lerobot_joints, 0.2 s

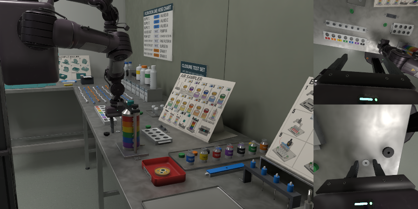R joints 82 -18 -119 63 -63 4 86, 415 131 13, 0 0 -100, -100 5 0, 42. L joints -22 138 34 113 -72 41 144, 435 272 366, 0 0 -100, 0 -100 0, 110. Torso joints 838. Base. Camera 22 -1150 454, 42 88 -23, 90 -43 1
{"right_j1.pos": 81.6, "right_j2.pos": -17.7, "right_j3.pos": -119.3, "right_j4.pos": 62.7, "right_j5.pos": -62.6, "right_j6.pos": 4.3, "right_j7.pos": 86.4, "right_grip.pos": 38, "left_j1.pos": -21.7, "left_j2.pos": 138.4, "left_j3.pos": 34.1, "left_j4.pos": 113.2, "left_j5.pos": -71.7, "left_j6.pos": 40.8, "left_j7.pos": 143.9, "left_grip.pos": 100, "t1.pos": 837.9, "forward.pos": 0.0, "left.pos": 0.0, "turn_left.pos": 0.0}

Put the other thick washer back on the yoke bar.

{"right_j1.pos": 81.6, "right_j2.pos": -17.7, "right_j3.pos": -119.3, "right_j4.pos": 62.9, "right_j5.pos": -62.7, "right_j6.pos": 4.3, "right_j7.pos": 86.5, "right_grip.pos": 2, "left_j1.pos": -21.7, "left_j2.pos": 138.4, "left_j3.pos": 34.1, "left_j4.pos": 113.2, "left_j5.pos": -71.7, "left_j6.pos": 40.8, "left_j7.pos": 143.9, "left_grip.pos": 100, "t1.pos": 837.8, "forward.pos": -0.2, "left.pos": 0.1, "turn_left.pos": 0.0}
